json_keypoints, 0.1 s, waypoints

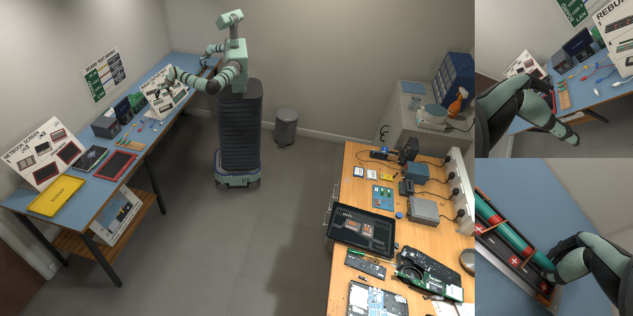R 300 -705 35, 0 0 -100, 94 -34 0, 14, tips 13 25 104, 20 52 106, 5 51 105. L 479 342 343, 0 0 -100, -100 0 0, 81, tips 13 10 103, 18 -89 104, 3 -89 105. Base. Camera 43 2054 1413, -2 -72 -70, -100 4 -2
{"right": {"points": [300.8, -704.5, 155.3, 284.4, -698.9, 35.4, 316.5, -710.6, 35.3], "thumb": [12.8, 24.8, 104.4], "index": [20.0, 51.8, 105.5], "middle": [4.7, 51.3, 104.5]}, "left": {"points": [479.7, 342.1, 463.4, 429.1, 342.1, 343.5, 529.7, 342.1, 343.3], "thumb": [12.7, 10.3, 103.3], "index": [17.8, -89.0, 104.3], "middle": [3.4, -89.5, 105.3]}, "base": [0.0, 0.0, 0.000]}

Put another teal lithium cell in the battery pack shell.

{"right": {"points": [300.4, -704.9, 149.7, 291.1, -701.1, 29.7, 309.8, -708.2, 29.7], "thumb": [13.2, 32.8, 102.4], "index": [19.5, 47.0, 104.2], "middle": [5.1, 48.6, 104.3]}, "left": {"points": [479.6, 342.6, 463.3, 429.2, 342.5, 343.3, 529.8, 342.6, 343.2]}, "base": [0.3, 0.1, 0.000]}
